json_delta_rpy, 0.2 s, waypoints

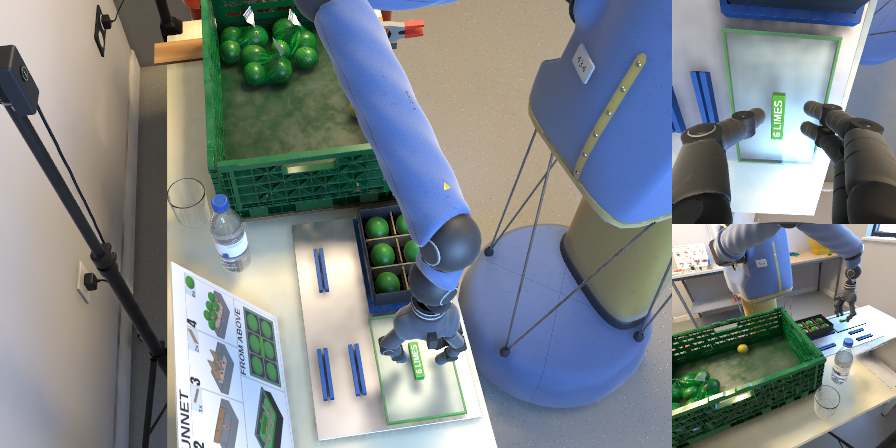R 591 253 50, 1 0 -100, -98 21 -1, 49, tips 0 -36 176, 15 35 178, -15 34 178. Camera 881 712 1250, -17 -54 -83, -94 34 -3

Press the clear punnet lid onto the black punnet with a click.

{"arm": {"position": {"x": 4.3, "y": 1.9, "z": 29.1}, "index": {"index_x": 0.0, "index_y": 0.2, "index_z": -0.6}, "middle": {"middle_x": 0.0, "middle_y": 0.1, "middle_z": -0.1}}}
